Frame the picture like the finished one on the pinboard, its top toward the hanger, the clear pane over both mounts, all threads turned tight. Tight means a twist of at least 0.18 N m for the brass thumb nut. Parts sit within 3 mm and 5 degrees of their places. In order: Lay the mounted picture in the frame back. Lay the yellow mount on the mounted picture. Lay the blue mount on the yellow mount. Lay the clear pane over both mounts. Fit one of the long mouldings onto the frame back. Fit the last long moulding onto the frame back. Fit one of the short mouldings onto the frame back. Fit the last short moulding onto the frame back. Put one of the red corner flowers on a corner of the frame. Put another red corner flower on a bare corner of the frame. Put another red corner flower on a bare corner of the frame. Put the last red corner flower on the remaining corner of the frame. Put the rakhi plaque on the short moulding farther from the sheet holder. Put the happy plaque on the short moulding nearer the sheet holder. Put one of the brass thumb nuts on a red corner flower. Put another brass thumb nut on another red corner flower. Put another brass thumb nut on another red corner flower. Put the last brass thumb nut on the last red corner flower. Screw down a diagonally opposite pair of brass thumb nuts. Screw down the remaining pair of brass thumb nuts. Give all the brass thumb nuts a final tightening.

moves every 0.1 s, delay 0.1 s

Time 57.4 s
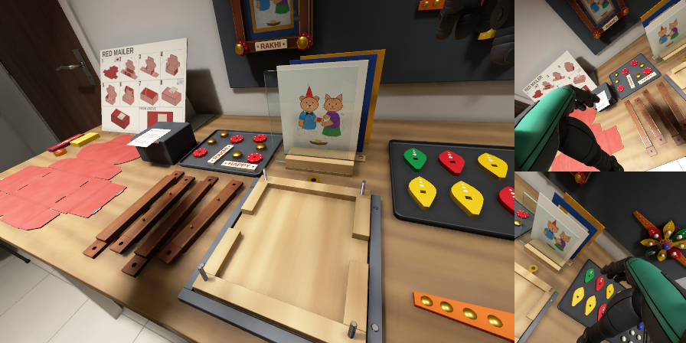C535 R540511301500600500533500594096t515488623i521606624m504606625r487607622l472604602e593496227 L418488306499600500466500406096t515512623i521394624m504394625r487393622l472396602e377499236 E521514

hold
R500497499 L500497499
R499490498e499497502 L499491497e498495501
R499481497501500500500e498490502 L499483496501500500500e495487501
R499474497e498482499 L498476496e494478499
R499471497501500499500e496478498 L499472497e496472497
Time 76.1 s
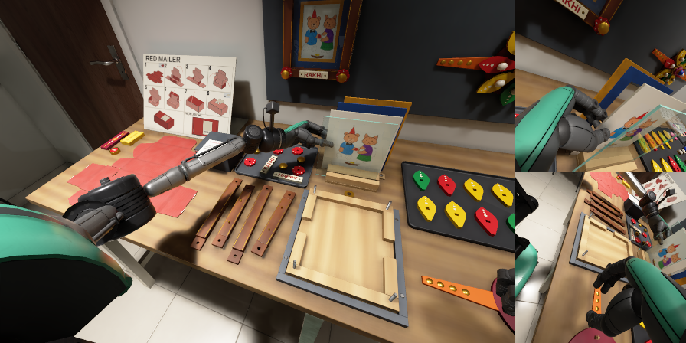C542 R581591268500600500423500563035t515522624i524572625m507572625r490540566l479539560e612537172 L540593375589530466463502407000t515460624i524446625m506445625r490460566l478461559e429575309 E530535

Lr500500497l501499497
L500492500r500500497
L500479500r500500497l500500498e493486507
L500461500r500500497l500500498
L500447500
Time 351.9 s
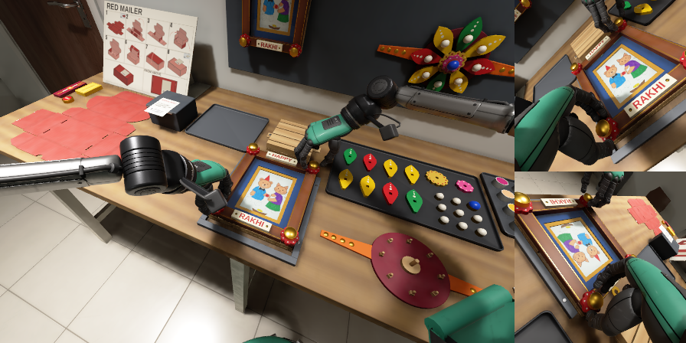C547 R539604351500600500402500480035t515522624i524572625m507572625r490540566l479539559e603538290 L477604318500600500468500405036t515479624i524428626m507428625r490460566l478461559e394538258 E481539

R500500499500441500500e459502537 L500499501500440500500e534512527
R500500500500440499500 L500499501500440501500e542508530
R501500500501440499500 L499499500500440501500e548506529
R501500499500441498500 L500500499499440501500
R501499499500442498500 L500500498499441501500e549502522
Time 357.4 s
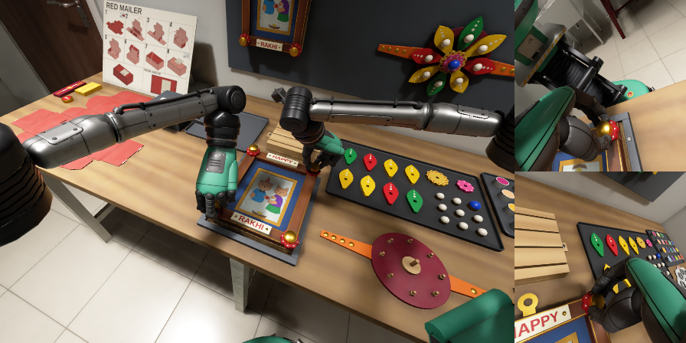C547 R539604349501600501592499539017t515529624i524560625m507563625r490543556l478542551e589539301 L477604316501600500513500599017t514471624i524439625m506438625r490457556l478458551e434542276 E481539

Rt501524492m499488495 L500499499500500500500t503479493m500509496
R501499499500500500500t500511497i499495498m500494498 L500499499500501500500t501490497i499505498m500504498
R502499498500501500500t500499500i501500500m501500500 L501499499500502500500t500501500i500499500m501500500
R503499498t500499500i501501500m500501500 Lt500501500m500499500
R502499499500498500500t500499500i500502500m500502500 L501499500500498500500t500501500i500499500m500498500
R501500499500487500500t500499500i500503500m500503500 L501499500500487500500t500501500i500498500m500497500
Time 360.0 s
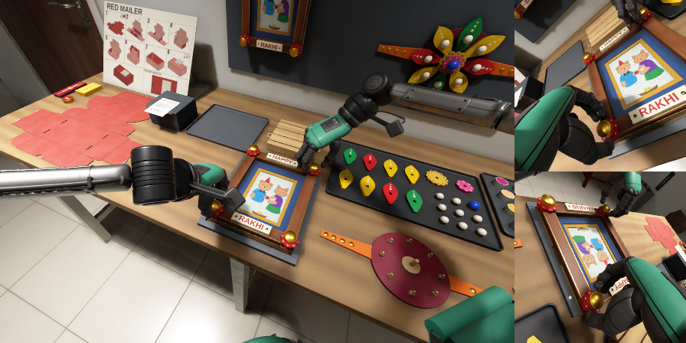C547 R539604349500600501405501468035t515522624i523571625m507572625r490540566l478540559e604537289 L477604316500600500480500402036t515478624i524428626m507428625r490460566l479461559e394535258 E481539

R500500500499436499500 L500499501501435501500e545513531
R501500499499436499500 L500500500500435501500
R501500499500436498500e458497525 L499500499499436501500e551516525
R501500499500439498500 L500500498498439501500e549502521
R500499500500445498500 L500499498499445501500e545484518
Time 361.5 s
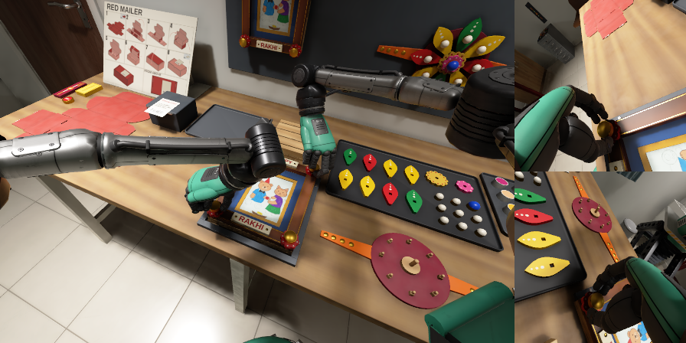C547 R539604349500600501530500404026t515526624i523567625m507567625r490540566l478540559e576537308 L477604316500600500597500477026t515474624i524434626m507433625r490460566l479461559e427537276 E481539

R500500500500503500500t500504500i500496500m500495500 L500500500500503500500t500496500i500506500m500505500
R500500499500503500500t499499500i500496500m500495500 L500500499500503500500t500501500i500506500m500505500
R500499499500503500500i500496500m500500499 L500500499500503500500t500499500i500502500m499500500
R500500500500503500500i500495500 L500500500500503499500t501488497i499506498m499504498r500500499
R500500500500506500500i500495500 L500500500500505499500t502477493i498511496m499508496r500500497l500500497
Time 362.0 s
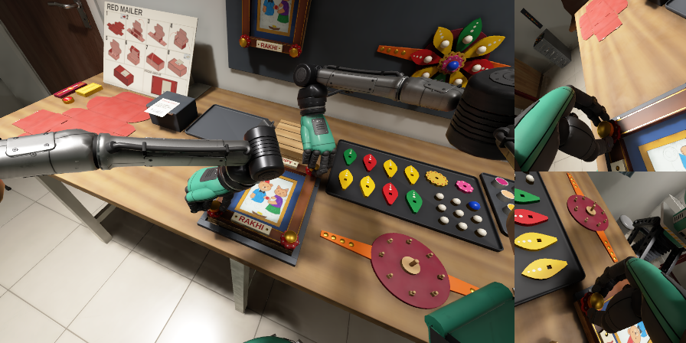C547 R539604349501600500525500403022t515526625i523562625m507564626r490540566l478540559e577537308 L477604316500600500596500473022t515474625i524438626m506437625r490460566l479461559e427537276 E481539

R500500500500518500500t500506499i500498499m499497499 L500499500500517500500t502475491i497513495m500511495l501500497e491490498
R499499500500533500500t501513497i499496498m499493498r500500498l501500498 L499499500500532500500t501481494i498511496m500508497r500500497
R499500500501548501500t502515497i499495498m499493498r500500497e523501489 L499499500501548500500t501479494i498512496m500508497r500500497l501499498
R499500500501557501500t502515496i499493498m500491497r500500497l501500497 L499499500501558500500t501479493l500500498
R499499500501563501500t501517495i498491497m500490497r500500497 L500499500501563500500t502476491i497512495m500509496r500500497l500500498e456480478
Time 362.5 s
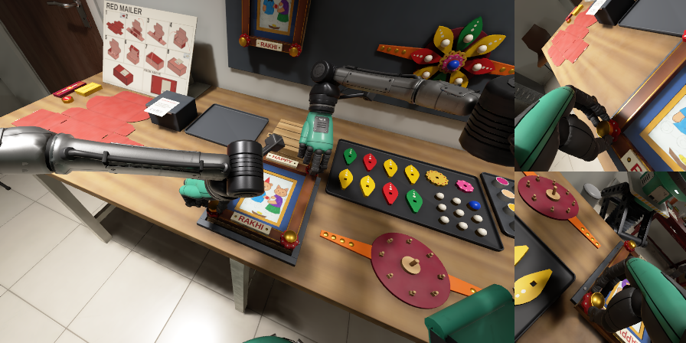C547 R539604349501600501475501403018t515529624i524561625m506564625r490540564l479540557e581538306 L477604316500600500571500430018t515471624i525439626m506439625r490460561l479460555e419532273 E481539

R499500500500564501500t501519493i498490496m500488495r500500497l500500498 L500500500500564500500t503473490i497514495m500511495r500499497l500500498
R499499500500564501500t502522492i498489496m499488495r500500497l500500498 L500500499500565500500l500499498e458486471
R499499501501563501500t502525491i498488495m499486494r500500497l500500498 L500500499500563500500i497515494r500499498l500499498
R500499500501556501500t502526490i498488495r500501497l500501498 L500500499500556499500t502474490r500499498e476486478
R500499500501548501500l500501498 L500500499500548499500e490481487
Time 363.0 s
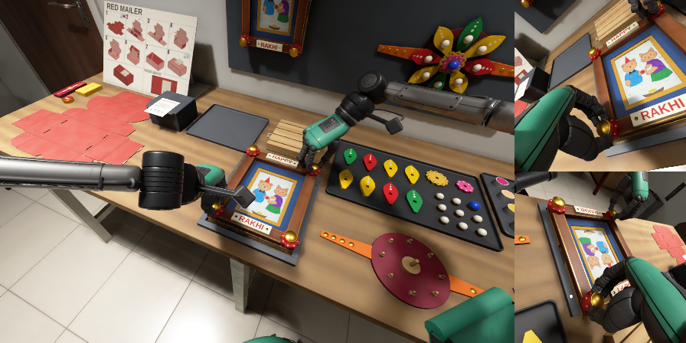C547 R539605349501600500403501477017t515529624i524560625m506563625r490540559l479540554e602538291 L477604316499600500471500404017t516470624i525438626m506438625r490459558l478459552e399524261 E481539

R500499500501540501500r500501498l500501498 L499500499500541499500r500499499l500499499
R500499500501535500500t502524491i498489496 L499499499500535499500
R500499500500530500500t501517495i498492498m500489496r499501499l500501499 L500499500500530499500e498503499
R501499500500530500500t501518494i498491497m500488495r499501499l500501499 L500500500500530500500i496516494r499499499e489532498
R501499500500533500500t501521493i497489496m500487494 L500500499500532500500e486550497
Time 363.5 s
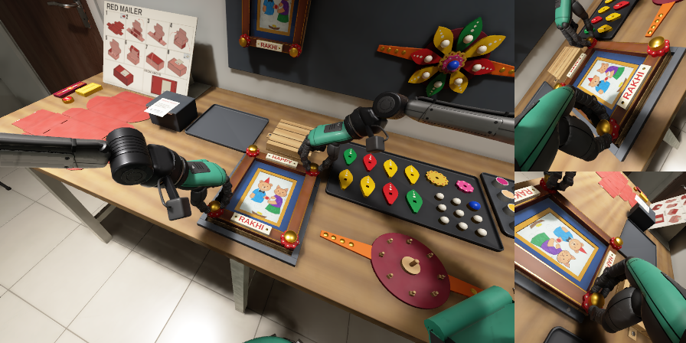C547 R538605349500600500408500539017t515529624i524561625m506563625r490541557l478541551e611537278 L477605316500600500420500441017t515470624i525438625m506438625r490458556l478458551e397518258 E481539

R501500500500535500500t500517495i498491497m500489495r500501499 L500500499500535499500
R501500499500538500500t501520493i498490496m500487494r500502499 L500499499500538500500
R501500499500541500500t501523492i498489496m499486494 L500499498500541500500
R501500499500544500500t502526490i498487495m499485493r500501500 L500500498500545500500
R501499500500547500500 L500500498500548500500e529515522
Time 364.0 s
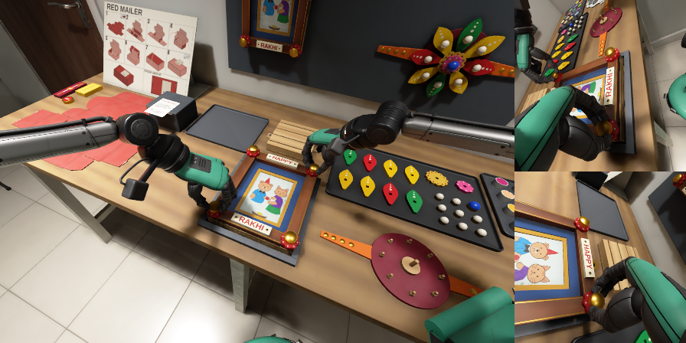C547 R538605349500600500450500586017t515529624i524560625m506563625r490543556l478542551e614537274 L477604316500600500400500500017t515470624i524438626m506437625r490457556l478458551e396538259 E481539

R501499500501551500500t502525491e486499524 L500499498500551500500
R501499500501557500500 L499499498500556501500
R501499500500562500500 L499500498501561501500e553501527
R501500499500564500500 L499500498501564501500
R501499499500562499500 L499499498501562501500
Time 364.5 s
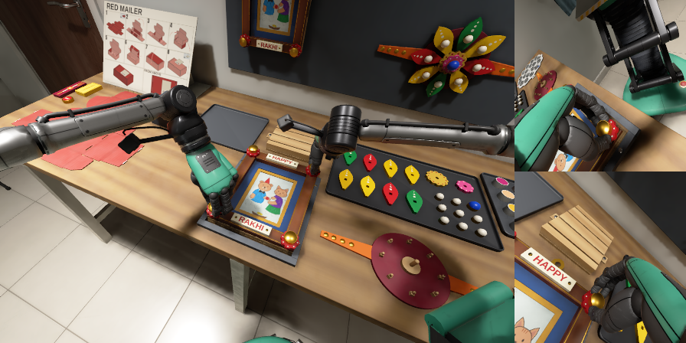C547 R539605349500600500540500591017t515529624i524560625m506563625r490543556l478542551e606537286 L477604315501600500442501581017t514470624i523438625m506438625r490457556l478458551e415543271 E481539

R501499498500556499500 L499499498500556502500
R501499498500546499500 L499499498500546502500
R501499498500527500500 L499499498500528502500
R500499498500511500500
Rt501518494i498493497m500489495 L499499499501502501500
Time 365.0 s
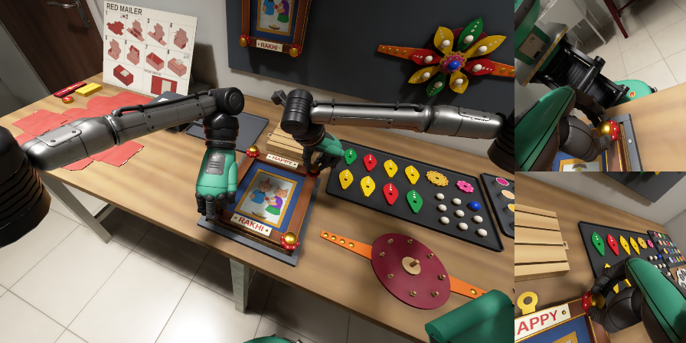C547 R539605348500600500592500540017t515529624i524559625m506563625r490543556l478542551e590540300 L477604315501600499512501599018t515471624i523439625m506439624r490457556l478458551e434542276 E481539

Rt501521493i498492497m500488494
R501499499t501518495i498493498m499489495
Rt501514496i498494498m499491496 L499499499501500501500t503479493i499511496m500508496
R501499499500501500500t500505499i499498499m500497499 L500499500501501501500t501493498i500504499m500503499
R501499499500502500500t500500499i500501500m501501500 L501498500501502501500t500501500i500499500m500499500
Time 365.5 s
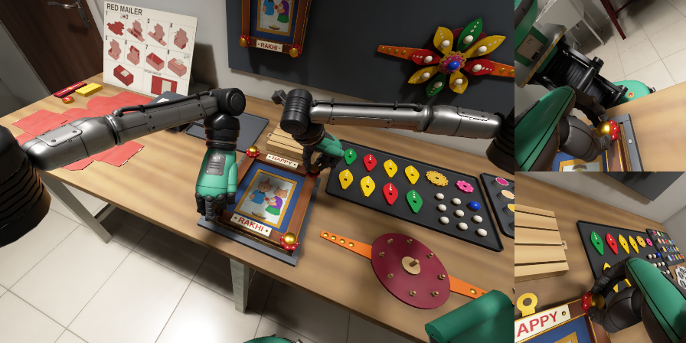C547 R539605348500600500592500539019t515528624i524560625m506563625r490543556l478542551e590540301 L477604315501600499513501599018t515471624i524439625m506438625r490457556l478458551e434542276 E481539

R501499499500501500500t500499500m500502500 L501498500501501500500t500501500i499498500m500499500
R501499499500496500500t500499500i500502500m500502500e502495499 L500499500500496500500t500502500i499499500m500498500
R501499500500482500500t500499500i500502500m500502500 L500499500500483500500t500502500i499498500m500498500
R500499500500467500500t500496500i500507500m500505500r500499501l500499501 L500500500500468500500t500505500i499494500m500494500r500501501l500501501
R500500500500452500500t500494500i500509500m500506500r500500503 L500500500500452500500t500505500i500491499m500493500r500501502l500500503
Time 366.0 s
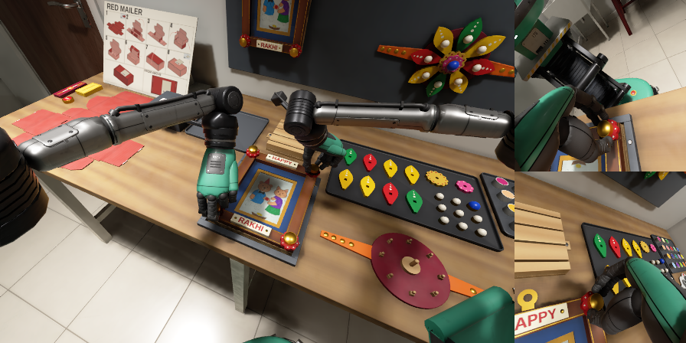C547 R539605349500600500586500551025t515525624i524563625m507566625r490543556l478542551e591538300 L477604315500600500500500600024t515474624i523435626m506435625r490457556l478458551e433542276 E481539

R500500500500442500500r500499504l501498505 L500500500500442500500i500494499r500502506l500501503e453508486
R499499500500437500500t500499500r500497505l501499503 L500500500500436500500r500501504l501502506
R499498499500436500500r500498506l501499506 L500499500500436499500r501502504e442502474
R499498499500440500500r500500504 L500499500500440499500r501502503l500500503
R500499499501445501500t500501500r500501503l500499504 L500499499500446499500r500501503l500500502
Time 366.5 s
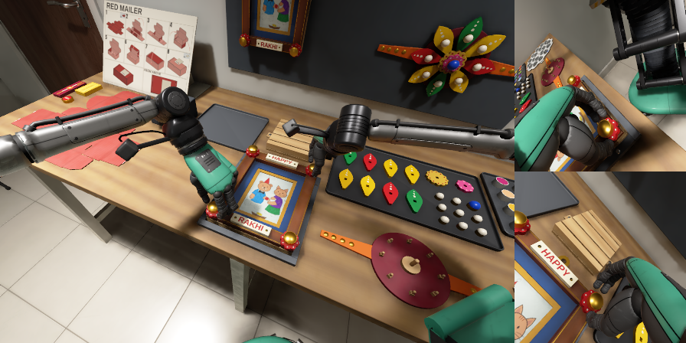C547 R539605349501600499504501600035t515521624i524571625m507571625r490540563l479540557e608537283 L477604315499600500416499554036t515479624i523428625m506429625r490460562l478461558e411546269 E481539

R500499500501450501500r500500502 L500500499500451499500e463492474
R500499501500454501500 L500500500501455499500r500499502l501501501
R500498501500457501500r500499501 L500499501501457499500l501500501
R500499501500459501500 L500500500500458499500
R500499500500459501500 L500500500500458499500
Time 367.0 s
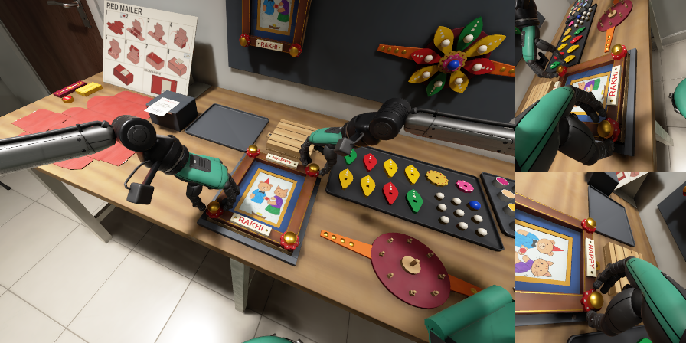C547 R539604348501600500430501571035t515522624i524571625m507571625r490540566l478539559e614537274 L477604315500600500403500476036t515479624i523428625m506429625r490460565l479461559e394541257 E481539

R499499500500459500500 L500499499500459500500
R499500500500459500500e488497521 L501499499500460500500
R500500500500458500500 L500500500499459500500e501501501
R500499500500455500500 L500500500500455500500
R499500499499451500500 L499500501500450500500
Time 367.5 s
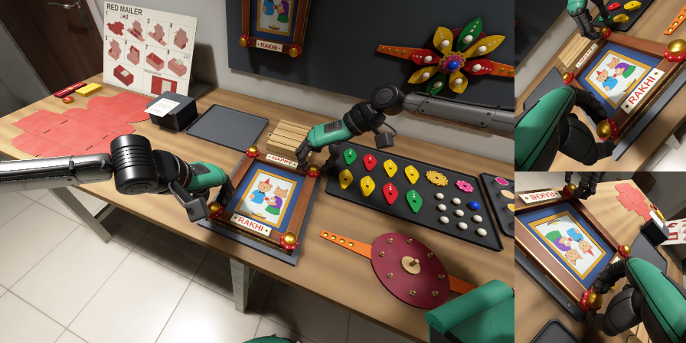C547 R539604348501600501400501501035t515522624i524571625m507571625r490540566l478539559e608537284 L477604315500600499449499414036t515479624i523428625m506429625r490460566l479461560e391536255 E481539

R499499499499444500500 L500498502501444500500e522513520
R500500499499439500500 L500499502500438500500
R500500499500436500500e455501538 L500499501500435500500e543513531
R500501500500435499500 L499500500500435501500
R500499500500436499500 L499500499500436501500e551516526
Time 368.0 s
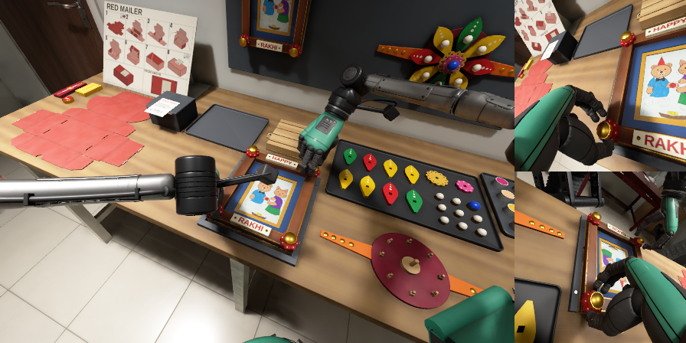C547 R538605348499600501439500421035t515522624i524571625m507571625r490540566l478539559e593538298 L477604316502600501538500407036t515479624i523428625m506429625r490460566l479461560e403542264 E481539

R501500499500438498500 L500501498499438501500e551502524
R501500500500443498500 L500500498499443501500e546484521
R501500500500452498500e479494510 L500499498499452501500e539476516
R501500500500470499500 L500498499499470501500
hold
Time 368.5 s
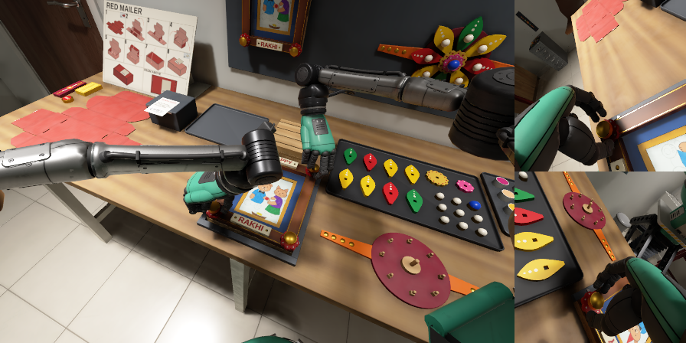C547 R539604348500600500528500404035t515522624i524571625m507571625r490540566l478539559e577537308 L476604315500600501597500476036t515479624i523428625m506429625r490460566l479461560e425540275 E481539

R500500500500498499500 L500500499499497500500
hold
R500500500
Rt500505500i500496500m500496500 L500499500500501500500t500496500i500503500m500504500e500494500
R500500499501502500500 L500499499500502500500e500491500
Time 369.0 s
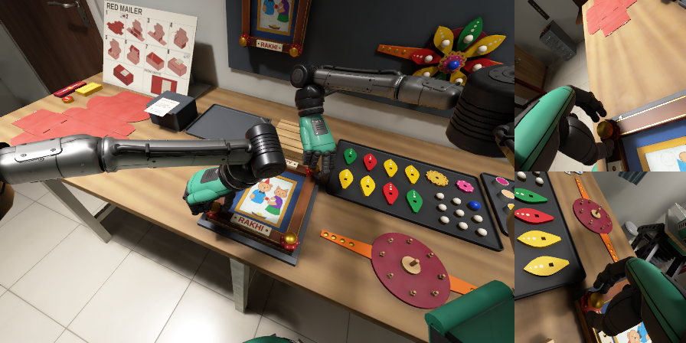C547 R539604348501600500533500406035t515522624i524571625m507571625r490540566l478539559e576536308 L477604315500600500598500481036t515479624i523428625m506429625r490460566l479461560e427539275 E481539

R500500500501503500500t500505500m500496500 L499499499500503500500t500496500m500504500e499489500
R500500500500503500500t500504500i500497500m500495500 L500501499500503500500t500497500i500503500m500504500e500490500
R500500500500503500500t500504500i500497500 L499500500500503500500t500497500m500504500e499492500
R500499500500503500500t500499500i500497500m500495500 L500499500500503500500t500497500i500503500m500504500
R500500499500503500500i500496501m499500500 L500500500500503500500t500499500i500503500m500504500
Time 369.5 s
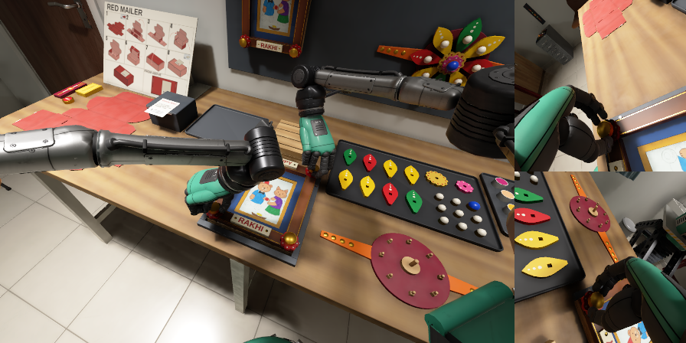C547 R539605348501600501528500404023t515528625i524566625m507565625r490540566l478539559e576536308 L476604315500600501597500476025t515474624i523433625m506436625r490460566l479461560e427535276 E481539

R500499500500503500500 L500499500500503500500t500501500m500504500
R500500500500503500500i500495500 L500500500500503500500i500503501m501500500
R500500500500503500500t500501500i500497500m500499500 L500500500500503500500m500499500
R500500500500511500500t501510498i499494498m500495498r500500499l501500499 L500500500500511500500i500504500
R499500500500525500500t502518495i498491497m500492497r500500497l501500497 L500499500500525500500i500506500
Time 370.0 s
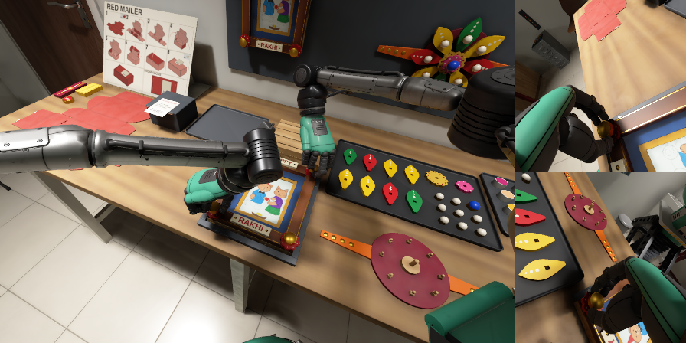C547 R539605348501600500523500403022t515526624i524562626m506565625r490540566l478539559e577537308 L476604315500600500596500471024t515475624i523436626m506436626r490460566l479461560e426535276 E481539

R499500500501541501500t501513497i498493497m500494498 L500500500500541500500t500499500i500501500m500501500
R499499500501553501500t502514496i498491497m500494498r500500497l501500497e528501486 L500500500500553500500t500490498i500504498m500505498r500500499l500500499
R499499499501560501500t502516495i498489496m500493497r500500497l501501497 L500500500500561500500t501482496i499508497m500508497r500500497l500500497
R499499500500563501500t502518494m500492497 L500499499500563500500t502475492i498513495m500511495
R499499500500564501500t502521493i497488496m500491496r500500497l500500498e545498467 L500499499500564499500t502473491i497514495m499512495r500500497l501500497e452487470
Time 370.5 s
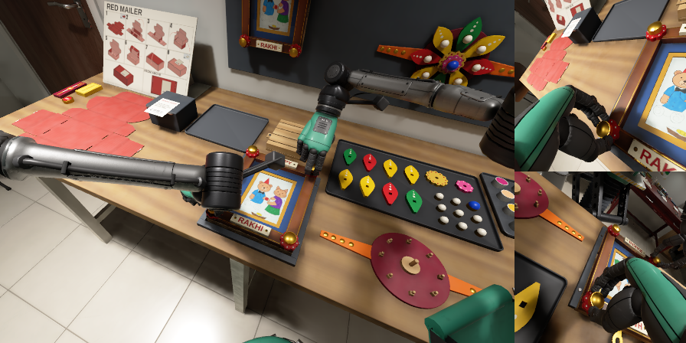C547 R538605348501600501437501423018t515529624i525561625m506563624r490540561l479540555e591538300 L477604316500600500535500406018t516472624i524438625m506439625r491460563l479461557e408527268 E481539

R500499501500564501500t502518495i497490497m500492497r500500497l500500498 L500499499500564499500r500500497l501499498
R500499500501560501500t502519494i497489496l500500498 L499499499501560499500t502475491i498514495l501499498e470487474
R500499501501553501500r500501498l500501498 L499500499500552499500t501476491i498515495r500500497l500500498
R500499501501546501500t503523492i498486495m499490496 L499500500500546499500i498515494m501512494l500500498
R500499501501539501500t503526491i498485495m499488495r499501499l500501499 L499499500500539499500r499499497l500500498
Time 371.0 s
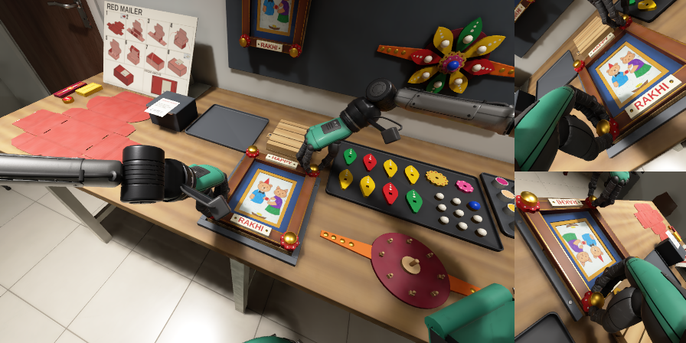C547 R538605348501600500400501501018t515529624i524562625m506563625r491540558l479540552e607537286 L477605315499600500449499414017t517470624i524438625m505439625r491460560l479460554e396522258 E481539

R500499501501533500500t503523492i498486495m500489495r499501499l500501499 L499499501500533499500
R500499501500530500500t502516495i497489497m500492497 L500499501500529500500t500477491l500499498e496515500
R501499500500532500500t502518494i497488496m500491496r500501499l500501499 L501499500500531500500e488542498
R501500500500534500500t502517495i497489496m500492497r500501499 L500499500500534499500i497514495m499512495r500499499e489554498
R500500500500537500500t502518494i497488495m500491496 L499499499500538499500t499484495i497510497m500508497l500499499
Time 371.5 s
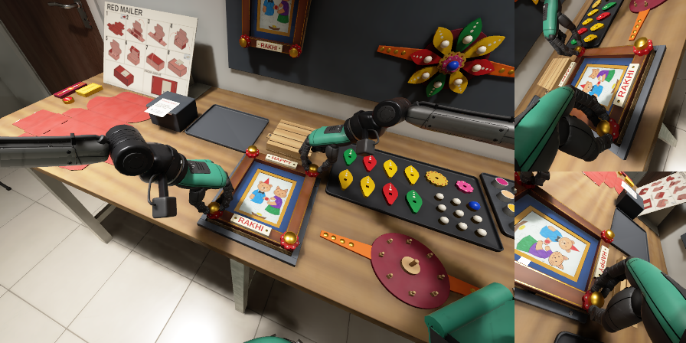C547 R538605348501600500417500556017t515530624i525562626m506563625r490542556l478542551e613536276 L477605315499600500410499456017t516470624i525439625m506438625r490459557l478459552e394525257 E481539

R500499499500540500500t502521493i497487495m500490496r500501499 L500499499500540500500t500482494i497511496m500510496r500499499
R501500500500543500500t503525491i497485495m500488495 L500499499500543500500t500478492i497514494m500512494r500498499
R501499500501546500500 L500499499500546500500t501476491i497515494m500513494e527516520
R501499500501549500500 L500499499500549500500
R501500500501554500500i497485494 L500499499501554500500t501479493i498513496m500511495e542505527
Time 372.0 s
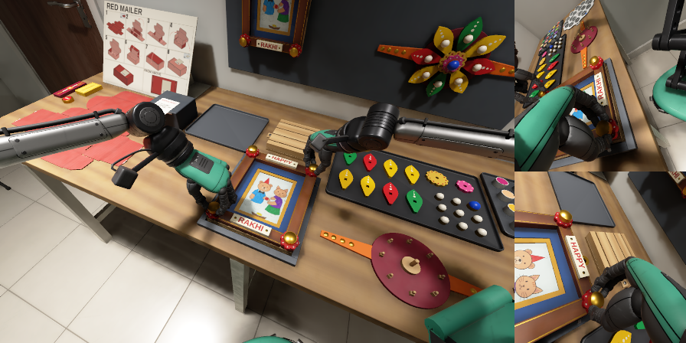C547 R538605348501600500474500597017t515530624i525562626m507563625r490543556l478542550e613537275 L477605315500600500404500527017t515470624i524438625m506438625r490457556l478458551e399542262 E481539

R501500501501560500500e472499541 L499499499501559500500t500484495i498511497m500509496
R501499501500563500500 L499499499500563500500
R501499500500563500500 L499499499500563501500t501480493i498512496m500510496e556495521
R501499499500559500500 L499499499500558501500t501482494i498510496m500509496
R501499499500552499500t503526490i497487495 L499499499501552501500t501479493i498511496m500510496e537498509
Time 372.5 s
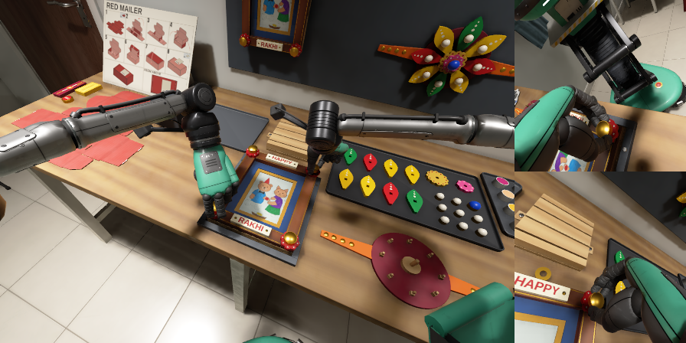C547 R539605348500600500568500573017t515529624i525561625m507562625r490543556l478542550e600537293 L477604315502600499473501596018t515471624i524439625m506438625r490457556l478458551e423543274 E481539

R500499499500535499500 L499499499501535501500t501477492i497513495m500511495
R500499499500517499500 L499499499501517501500t502474491m500512495
Lm500511495
Rt502521493i497489496m499491496 Lt501478492i498512496m500510496
Rt502520493m499492496 Lt502475491i498513495m500511495
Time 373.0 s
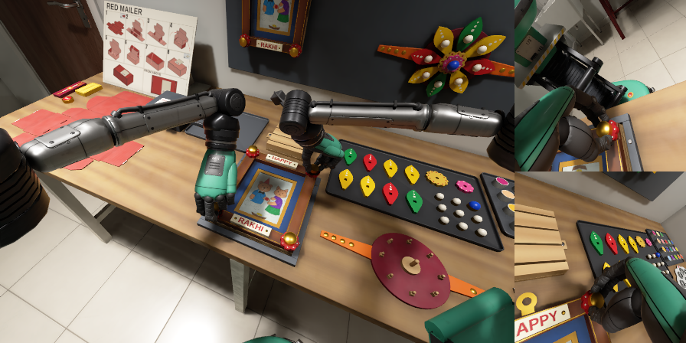C547 R539605348501600501592499539017t515529624i525561625m506562625r490543556l478542550e589539301 L476605315501600500513500599018t515472624i524440625m506439625r490457556l478458551e433543276 E481539

Rt501514496i498493498m500494498 L500499499500500501500t501483495i498509497m500507497
R501499500500501501500t500504499i500498499m501499499 L501498499500501501500t500496499i499502499m500502499
R502499500t500499500i501501500m501501500 L501498500t500501500i499499500m500499500
R502499501500500500500t500499500i500501500m500501500 Lt500501500i500499500m500499500
R501499500500494499500t500499500i500502500m500502500 L501499500500494500500t500502500i500498500m500498500
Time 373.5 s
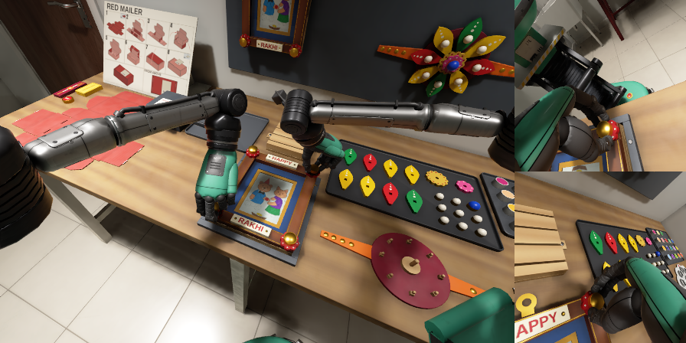C547 R539605348500600501592500538021t515526624i525562625m507563625r490543556l478542550e590539301 L477604315500600499514501599021t515473624i524438625m506438625r490457556l478458551e434543277 E481539

R500500500500480500500t500499500i500503500m500503500 L501499500500480500500t500502500i500498500m500498500
R500500500500465500500t500496499i500508500m500507500r500499502l500499501 L501500500501464500500t500506500i500492500m500492500r500501502l500501501
R500500500499450500500t500494499i499508500m500507500r500498506l500499503e533492473 L500500500501450500500t500505500i499491500r500503503l501503503
R500500499499441500500t500495500r500499504l501498506 L500500500500441499500t500503500i499494500r500502506l500501504e451507484
R499499499500436500500t500499500r500499503l500499504 L499499500500436499500i500498500m500498500r500501504l500501503
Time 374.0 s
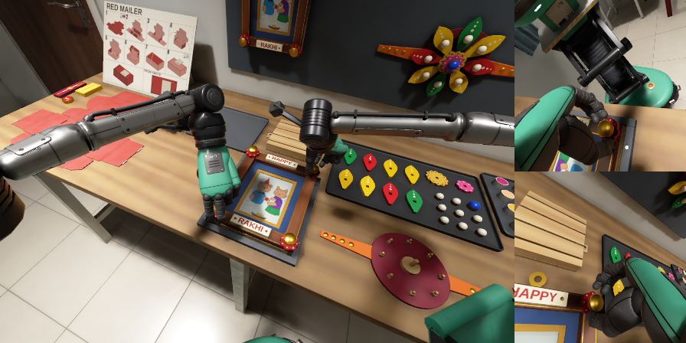C547 R539605349501600500560500580034t515521624i524570625m507571625r490541559l478541552e597537295 L477604315500600500462499593035t515479624i524429626m506430625r490459558l478460553e426545274 E481539

R499499499500437500500r500499505 L500500500500437499500l500499504e444503473
R499499499500441500500t500502500l500500502 L500500499500442499500r500500502l501501504
R499499499500446501500r500500504 L500499500500447499500l501501504
R500499500500451501500 L500499500500451499500r500500502e464492475
R500499500500455501500r500500501l500500502 L500500500500455499500r500500502
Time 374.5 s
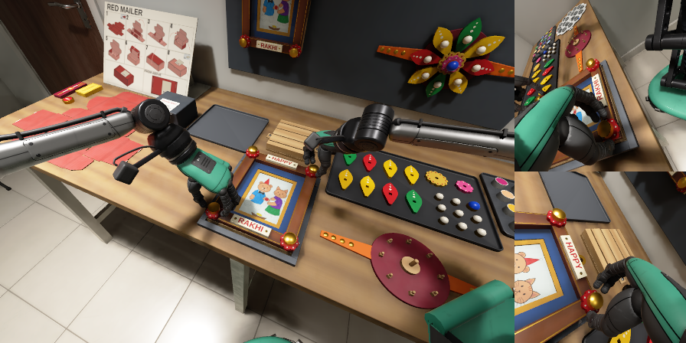C547 R539605348502600499458501591035t515521624i524571625m507572625r490540565l478540557e614537275 L477604315499600500400499510036t515479624i524428626m506429625r490460563l479461559e398545260 E481539

R500499500500458501500 L500500500500458499500r500500502
R500499500500459501500 L500500500500459500500r500500502
R500500500500459501500l501500501 L500499500500458500500
R500500500500458501500l501499501 L500500499500459500500
R499499500500459501500 L500500499500459499500
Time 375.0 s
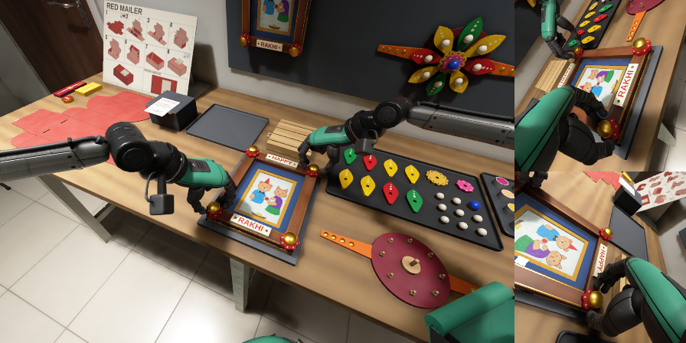C547 R539605348501600500409501541035t515522624i524571625m507572625r490540566l479539559e612537277 L477604315499600500419499442036t515479624i524428626m506429625r490460566l479461560e391536254 E481539

R499499500500457500500e483499526 L500500500500457500500
R499500500500453500500 L500499501500453500500
R499499500500448500500 L500499501501449500500
R500501499499443499500e465501538 L500500501501443500500
R500500499500439499500 L500499501500438500500
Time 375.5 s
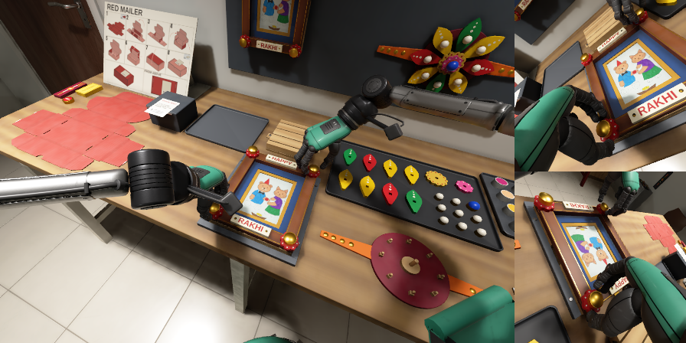C547 R538605348500600500405500470035t515522624i524571625m507572625r490540566l479539560e604537288 L477604315500600500477500403036t515479624i524428626m506429625r490460566l479461560e393539257 E481539

R500499500500436499500 L500499501500435500500e545518531
R500500499499436499500 L499500500500435501500
R500500499499436499500e457498526 L500500499499436501500e552510527
R501501499500439499500 L500501498498438501500e551491525
R501499501500445498500 L500499499499444501500e545476521
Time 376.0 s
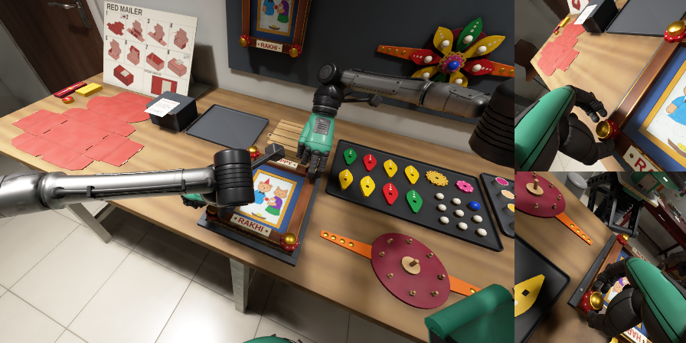C547 R538605348499600500492500400035t515522624i524572625m507572625r490540566l479539560e581537306 L477604315502600501582499443036t515479624i524428626m506429625r490460566l479461560e418545272 E481539

R501499501500456498500 L500498499499455501500e536475514
R501500500500474498500 L500499498499474501500
R501499500501490499500
hold
L500499500
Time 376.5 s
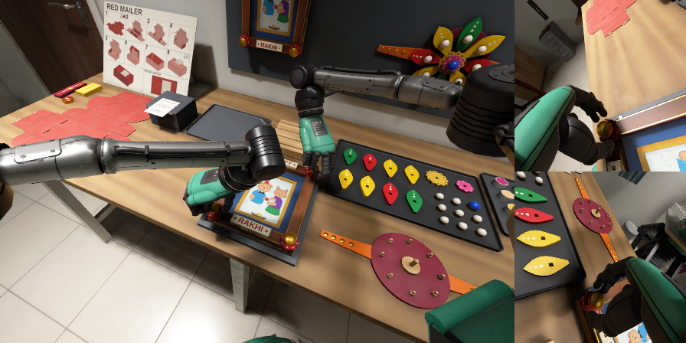C547 R539605348500600500533500406035t515522624i524571625m507572625r490540566l479539560e576536308 L476604315500600501598500481036t515479624i524428626m506429625r490460566l479461560e427540276 E481539

R500500500
hold
Rt500503500i500497500m500497500 Lt500496500i500504500m500504500
R500500499500501500500t500504500i500495500m500496500 L499500500500501500500t500495500i500506500m500505500e500493500
R500500499500502501500 L499500500500502500500m501505500e501489501
R500500499500503501500t500503500i500495500m500496500 L499499500500503500500t500496500i500506500m501505500e501488501
R500500499500503500500t500503500i500495500m500496500 L500500499500503500500t500496500i500506500m500505500e499492500
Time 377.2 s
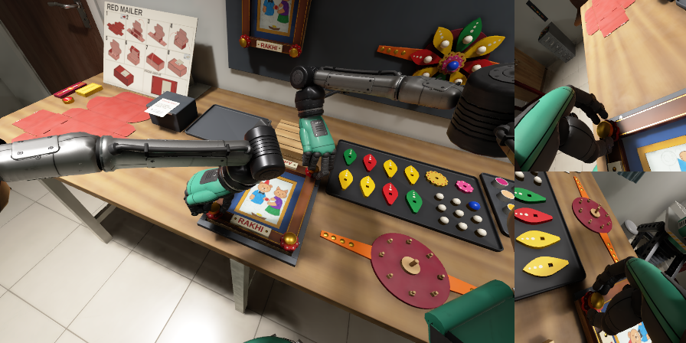C547 R539605348500600500531500405028t515525624i524567625m507568625r490540566l479539560e576536308 L476604316500600501598500479027t515475624i524433626m506433625r490460566l479461560e427537276 E481539

R500499500500503500500t500503500i500495500m500496500 L500499500500503500500t500501500i500506500m500505500
R500499500500503500500t500498500i500495500m500496500 L500500500500503500500i500506500m500501500
R500500500500503500500i499500500m500496500 L500500500500503500500t500493499i499504499m500503499
R500500500500503500500t500502500i499499500m499500500 L500500500500503500500t501481495i498508497m499508496r500500498l500500498
R500500500500503500500t501514497i499494498m499496498r500500499l500500499 L500500500500503500500t502475492i498511495m499511495r500500497l501500497
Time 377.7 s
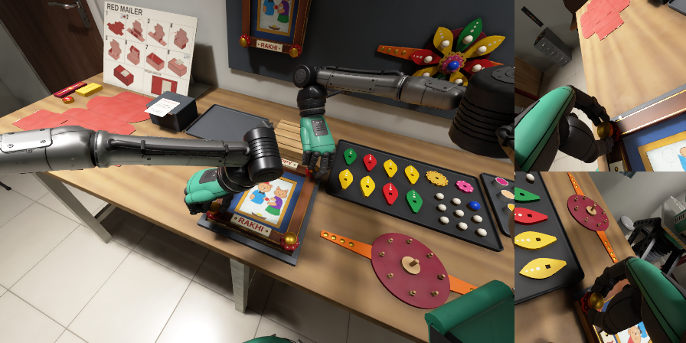C547 R539605348500600500526500404023t515525624i524562626m507563625r490540566l479539560e577536308 L476604315500600500597500474021t515474624i524439626m507437626r490460566l479461560e427535276 E481539

R500500500500508500500t502524493i499488496m499491496r500500497l501500497 L500499500500507500500t501480494i498510496m499509496
R499500500500521500500t502520494i499489496 L500499500500520500500i498510496m500510496r500500497l501499497
R499499499500536500500r500500497l501500497 L499499500500536500500r500500497
R500499499501550500500t503518495i498489497r500500497l501500497e525502488 L500499500500551500500t501479494l500500498
R499499500501559501500r500500497 L500499500500559500500r500500497l500500498
